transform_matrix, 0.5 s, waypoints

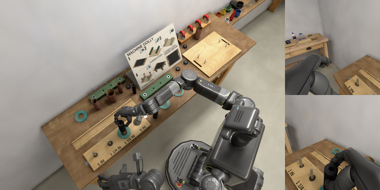R 576 164 181, 10 54 -83, 99 5 15, 32, tips 15 22 124, 24 70 125, 6 69 125, -10 42 56, -22 42 51. L 447 394 312, 54 -18 -82, -53 -83 -17, 96, tips 15 12 123, 21 -106 124, 4 -106 125, -13 -107 122, -28 -104 102. Base. Camera 270 392 1200, 26 -39 -89, -86 -51 -3
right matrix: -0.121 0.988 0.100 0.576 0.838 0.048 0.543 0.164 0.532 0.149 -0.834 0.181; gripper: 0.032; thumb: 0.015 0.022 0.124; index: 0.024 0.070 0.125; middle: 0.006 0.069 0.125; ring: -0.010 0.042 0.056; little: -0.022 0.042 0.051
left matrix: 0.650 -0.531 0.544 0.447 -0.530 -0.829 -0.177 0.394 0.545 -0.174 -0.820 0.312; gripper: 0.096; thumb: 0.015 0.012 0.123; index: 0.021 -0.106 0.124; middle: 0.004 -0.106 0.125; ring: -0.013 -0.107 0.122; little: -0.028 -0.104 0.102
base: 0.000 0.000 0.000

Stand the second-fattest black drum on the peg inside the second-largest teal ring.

right matrix: -0.120 0.988 0.099 0.575 0.839 0.048 0.543 0.164 0.531 0.148 -0.834 0.126; gripper: 0.017; thumb: 0.016 0.037 0.121; index: 0.023 0.063 0.123; middle: 0.006 0.063 0.123; little: -0.021 0.041 0.051
left matrix: 0.649 -0.531 0.544 0.447 -0.531 -0.829 -0.176 0.394 0.545 -0.175 -0.820 0.312
